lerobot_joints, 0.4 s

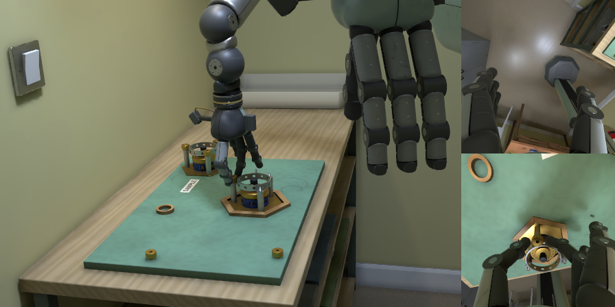R joints 92 52 -120 107 -63 -7 -95, 459 -300 82, -1 -1 -100, -53 -85 1, 26, tips 0 -22 145, 23 87 141, 0 22 146, -23 81 145. L joints 0 130 4 126 -65 33 -135, 379 412 382, 0 0 -100, 0 -100 0, 126, tips 0 76 145, 23 -74 147, 0 -74 147, -23 -74 147. Torso joints 861. Base. Camera 543 924 540, -6 -95 -32, -99 9 -6
{"right_j1.pos": 91.7, "right_j2.pos": 52.2, "right_j3.pos": -119.9, "right_j4.pos": 107.2, "right_j5.pos": -62.7, "right_j6.pos": -7.1, "right_j7.pos": -94.7, "right_grip.pos": 21, "right_thumb_x.pos": 0.0, "right_thumb_y.pos": -22.0, "right_thumb_z.pos": 145.1, "right_index_x.pos": 23.0, "right_index_y.pos": 86.8, "right_index_z.pos": 141.1, "right_middle_x.pos": 0.0, "right_middle_y.pos": 21.8, "right_middle_z.pos": 146.2, "right_ring_x.pos": -23.0, "right_ring_y.pos": 81.2, "right_ring_z.pos": 144.7, "left_j1.pos": -0.1, "left_j2.pos": 130.2, "left_j3.pos": 3.6, "left_j4.pos": 126.4, "left_j5.pos": -65.5, "left_j6.pos": 33.2, "left_j7.pos": -134.8, "left_grip.pos": 100, "left_thumb_x.pos": 0.0, "left_thumb_y.pos": 75.7, "left_thumb_z.pos": 144.9, "left_index_x.pos": 23.0, "left_index_y.pos": -74.1, "left_index_z.pos": 146.5, "left_middle_x.pos": 0.0, "left_middle_y.pos": -74.1, "left_middle_z.pos": 146.5, "left_ring_x.pos": -23.0, "left_ring_y.pos": -74.1, "left_ring_z.pos": 146.5, "t1.pos": 860.8, "forward.pos": 0.0, "left.pos": 0.0, "turn_left.pos": 0.0}

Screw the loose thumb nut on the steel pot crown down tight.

{"right_j1.pos": 95.4, "right_j2.pos": 51.2, "right_j3.pos": -124.7, "right_j4.pos": 108.0, "right_j5.pos": -59.9, "right_j6.pos": -5.9, "right_j7.pos": -123.6, "right_grip.pos": 20, "right_thumb_x.pos": 0.0, "right_thumb_y.pos": -22.7, "right_thumb_z.pos": 145.0, "right_index_x.pos": 23.0, "right_index_y.pos": 99.7, "right_index_z.pos": 131.5, "right_middle_x.pos": 0.0, "right_middle_y.pos": 20.7, "right_middle_z.pos": 145.6, "right_ring_x.pos": -23.0, "right_ring_y.pos": 98.6, "right_ring_z.pos": 133.0, "left_j1.pos": 0.1, "left_j2.pos": 130.4, "left_j3.pos": 3.7, "left_j4.pos": 126.3, "left_j5.pos": -65.6, "left_j6.pos": 33.6, "left_j7.pos": -134.9, "left_grip.pos": 100, "left_thumb_x.pos": 0.0, "left_thumb_y.pos": 75.7, "left_thumb_z.pos": 144.9, "left_index_x.pos": 23.0, "left_index_y.pos": -74.1, "left_index_z.pos": 146.5, "left_middle_x.pos": 0.0, "left_middle_y.pos": -74.1, "left_middle_z.pos": 146.5, "left_ring_x.pos": -23.0, "left_ring_y.pos": -74.1, "left_ring_z.pos": 146.5, "t1.pos": 858.2, "forward.pos": -0.1, "left.pos": 0.1, "turn_left.pos": 0.0}
